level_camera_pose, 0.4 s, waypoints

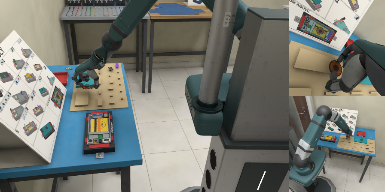R -221 505 870, 0 100 -1, -95 0 30, 20, tips 17 22 107, 17 70 108, 6 44 68. Base. Camera 542, 1 53 85, 100 -3 0
R445626467500600499405500530020t500500500i500500500m500500500 B500500500

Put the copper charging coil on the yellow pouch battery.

R456625430501600499400501507018t500501499i500497499
